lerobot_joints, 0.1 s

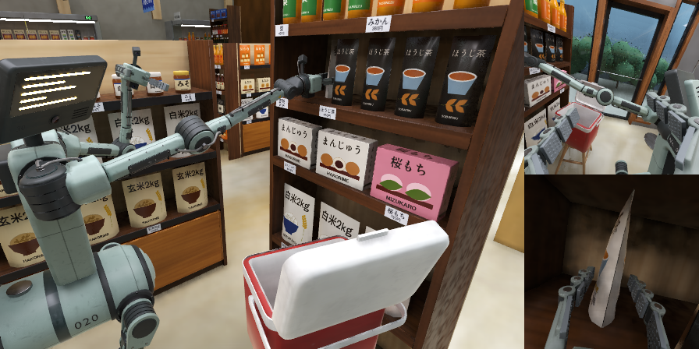R joints 97 -6 27 14 -10 -15 162, 993 -168 1224, 99 7 9, 7 -100 0, 65. L joints 61 33 -1 117 -62 79 19, 402 82 1230, 2 -100 -7, -91 -5 42, 116. Torso joints 288. Camera 98 -938 1332, 55 74 -40, 80 -60 -1
{"right_j1.pos": 97.2, "right_j2.pos": -5.6, "right_j3.pos": 27.4, "right_j4.pos": 13.5, "right_j5.pos": -9.5, "right_j6.pos": -15.0, "right_j7.pos": 162.4, "right_grip.pos": 56, "left_j1.pos": 60.6, "left_j2.pos": 32.8, "left_j3.pos": -0.6, "left_j4.pos": 117.5, "left_j5.pos": -62.2, "left_j6.pos": 78.9, "left_j7.pos": 19.4, "left_grip.pos": 100, "t1.pos": 288.0}

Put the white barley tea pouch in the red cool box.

{"right_j1.pos": 98.0, "right_j2.pos": -5.3, "right_j3.pos": 27.4, "right_j4.pos": 11.8, "right_j5.pos": -10.3, "right_j6.pos": -14.0, "right_j7.pos": 163.3, "right_grip.pos": 21, "left_j1.pos": 60.6, "left_j2.pos": 32.8, "left_j3.pos": -0.6, "left_j4.pos": 117.5, "left_j5.pos": -62.2, "left_j6.pos": 78.9, "left_j7.pos": 19.4, "left_grip.pos": 100, "t1.pos": 288.0}
